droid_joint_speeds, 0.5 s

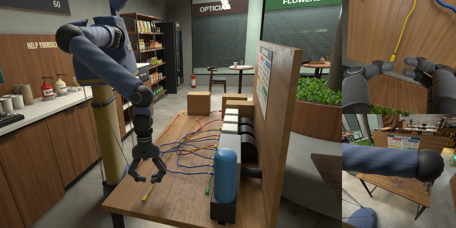R joints 68 93 -103 73 -55 7 71, 394 -1020 84, 1 -6 -100, 100 4 1, 19, tips 0 -22 159, 15 20 160, -15 20 160. Torso joints 915. Base. Camera 543 -1743 637, -5 94 -34, 100 4 -5

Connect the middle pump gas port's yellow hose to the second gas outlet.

[-0.11, -0.07, -0.08, -0.10, 0.14, 0.07, 0.21, 0.87, 0.000, 0.000, 0.000, 0.000, 0.000, 0.000, 0.000, 0.000, 0.000, 0.000, 0.000, 0.000, 0.000]
